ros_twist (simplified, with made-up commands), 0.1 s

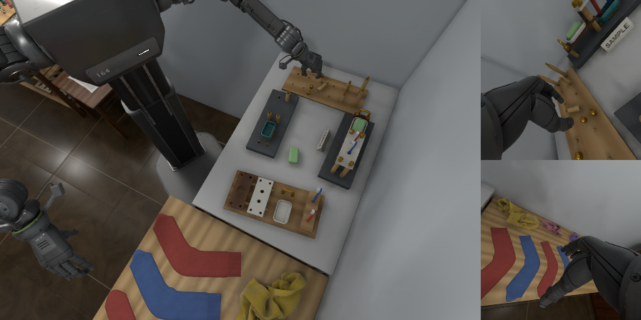R 470 -319 337, 0 0 -100, 100 0 0, 81, tips 13 -10 103, 18 89 104, 3 90 105, -11 90 102, -24 88 86. L 250 585 116, -7 20 -98, -82 -56 -6, 20, tips 13 -16 104, 13 -60 105, 5 -37 62, -9 -34 55, -18 -33 50. Base. Camera 748 12 978, -37 15 -92, 54 84 -8

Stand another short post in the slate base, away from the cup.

right_twist: {linear: {x: 0.000, y: 0.000, z: 0.000}, angular: {x: 0.00, y: 0.00, z: 0.00}}
right_gripper: {position: 0.081}
right_thumb: {thumb_x: 0.000, thumb_y: 0.000, thumb_z: 0.000}
right_index: {index_x: 0.000, index_y: 0.000, index_z: 0.000}
right_middle: {middle_x: 0.000, middle_y: 0.000, middle_z: 0.000}
right_ring: {ring_x: 0.000, ring_y: 0.000, ring_z: 0.000}
right_little: {little_x: 0.000, little_y: 0.000, little_z: 0.000}
left_twist: {linear: {x: 0.036, y: 0.075, z: -0.068}, angular: {x: 0.19, y: 0.17, z: -0.72}}
left_gripper: {position: 0.016}
left_thumb: {thumb_x: 0.000, thumb_y: -0.009, thumb_z: 0.000}
left_index: {index_x: 0.000, index_y: 0.011, index_z: 0.005}
left_middle: {middle_x: 0.000, middle_y: 0.000, middle_z: 0.000}
left_ring: {ring_x: 0.000, ring_y: 0.000, ring_z: 0.000}
left_little: {little_x: 0.000, little_y: 0.000, little_z: 0.000}
cmd_vel: {linear: {x: 0.000, y: 0.000}, angular: {z: 0.00}}
